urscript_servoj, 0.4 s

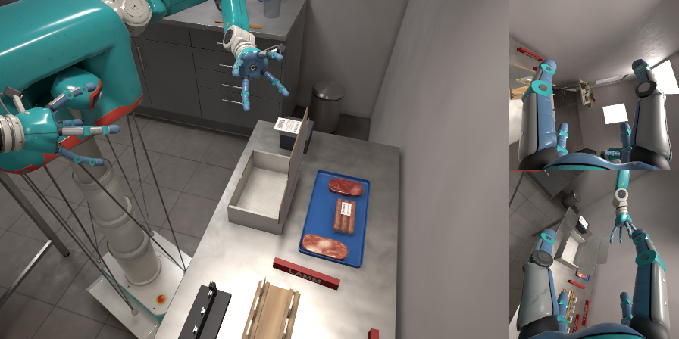R joints 45 48 -17 136 93 -65 69, 336 -71 499, 13 90 -42, 94 2 33, 126, tips 0 -73 123, 72 0 123, 0 72 123, -72 0 123. L joints 42 94 -53 128 -59 -16 -1, 493 272 474, 79 -61 -2, 33 41 85, 126, tips 0 73 123, 73 0 123, 0 -73 123, -73 0 123. Torso joints 661. Base. Camera 884 -296 915, -40 55 -73, 81 59 0
servoj([0.7875, 0.8296, -0.2911, 2.3689, 1.6164, -1.1354, 1.1980]) # right
rq_move(0) # right
set_thumb([0.000, -0.073, 0.123]) # right
set_index([0.072, 0.000, 0.123]) # right
set_middle([0.000, 0.072, 0.123]) # right
set_ring([-0.072, 0.000, 0.123]) # right
servoj([0.7270, 1.6343, -0.9297, 2.2324, -1.0318, -0.2852, -0.0118]) # left
rq_move(0) # left
set_thumb([0.000, 0.073, 0.123]) # left
set_index([0.073, 0.000, 0.123]) # left
set_middle([0.000, -0.073, 0.123]) # left
set_ring([-0.073, 0.000, 0.123]) # left
set_torso([0.661])
set_base([0.000, 0.000, 0.0000])

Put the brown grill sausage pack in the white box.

servoj([0.7834, 0.8290, -0.2922, 2.3705, 1.6144, -1.1343, 1.1957]) # right
servoj([0.7759, 1.6699, -1.1097, 2.2227, -0.9265, -0.4967, 0.0654]) # left
set_torso([0.662])
